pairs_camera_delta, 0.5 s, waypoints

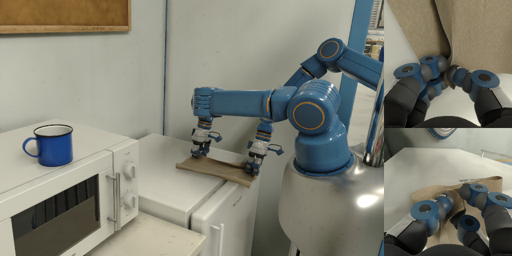R 244 159 1345, -23 97 7, -45 -4 -89, 0, tips 0 -2 114, 16 23 115, -19 10 120. L 26 110 1449, -20 96 19, -48 7 -88, 0, tips 0 9 112, 16 -10 114, -16 -9 114. Camera 1426, 5 -95 -31

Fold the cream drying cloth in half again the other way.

R: position x=-8 y=-44 z=-37 rotation rx=+0.1 ry=+0.0 rz=+0.0 thumb thumb_x=+0 thumb_y=+7 thumb_z=-5 index index_x=+0 index_y=-1 index_z=-1 middle middle_x=+5 middle_y=-11 middle_z=-5 | L: position x=-11 y=-41 z=-40 thumb thumb_x=+0 thumb_y=-1 thumb_z=-1 index index_x=+0 index_y=+1 index_z=+0 middle middle_x=+0 middle_y=+1 middle_z=+0
